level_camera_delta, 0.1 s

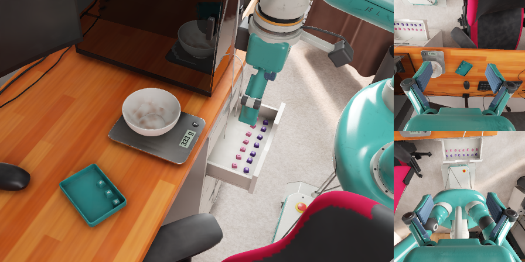R 258 437 874, 0 100 0, 38 0 93, 96. L 126 459 468, 0 100 0, -38 0 -93, 96. Camera 1116, 5 76 65, 100 -7 0

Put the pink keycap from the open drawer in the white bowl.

R499500500 L500500500
